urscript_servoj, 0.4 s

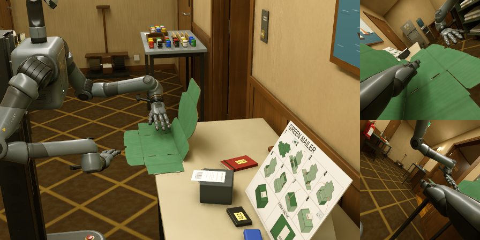R joints -37 30 -18 127 75 -51 -77, 270 -94 732, 14 40 -91, 30 86 42, 28, tips 58 103 74, 33 143 97, 6 153 101, -22 144 97. L joints 15 31 -15 98 78 -79 -63, 518 142 813, 2 -22 -97, -9 97 -22, 28, tips 58 -103 74, 33 -143 97, 6 -153 101, -22 -144 97. Torso joints 663. Base. Camera 376 -1782 1605, 12 93 -36, 99 -14 -2
servoj([-0.6418, 0.5208, -0.3172, 2.2153, 1.3146, -0.8971, -1.3428]) # right
rq_move(179) # right
set_thumb([0.058, 0.103, 0.074]) # right
set_index([0.033, 0.143, 0.097]) # right
set_middle([0.006, 0.153, 0.101]) # right
set_ring([-0.022, 0.144, 0.097]) # right
servoj([0.2582, 0.5353, -0.2569, 1.7059, 1.3675, -1.3731, -1.0944]) # left
rq_move(181) # left
set_thumb([0.058, -0.103, 0.074]) # left
set_index([0.033, -0.143, 0.097]) # left
set_middle([0.006, -0.153, 0.101]) # left
set_ring([-0.022, -0.144, 0.097]) # left
set_torso([0.663])
set_base([0.000, 0.000, 0.0000])

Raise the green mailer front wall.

servoj([-0.5984, 0.4691, -0.3324, 2.1326, 1.3174, -0.8765, -1.3720]) # right
set_thumb([0.059, 0.103, 0.074]) # right
set_index([0.033, 0.142, 0.097]) # right
set_middle([0.006, 0.152, 0.101]) # right
servoj([0.3441, 0.4439, -0.3817, 1.5802, 1.2943, -1.3172, -1.1277]) # left
set_index([0.033, -0.142, 0.097]) # left
set_middle([0.006, -0.153, 0.102]) # left
set_ring([-0.022, -0.145, 0.097]) # left
